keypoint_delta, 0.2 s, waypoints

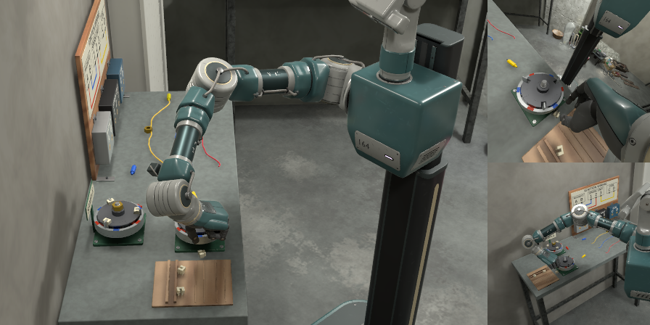R -81 996 1204, -12 97 22, 85 -1 52, 13, tips 15 27 124, 15 67 126, 6 43 74, -10 40 66, -22 39 59. Base. Camera 1063, 0 55 83, 100 -1 0

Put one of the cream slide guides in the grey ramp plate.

R498520491496496518509496513t500500500i501500500m500500500r500500500l500500500 B500500500
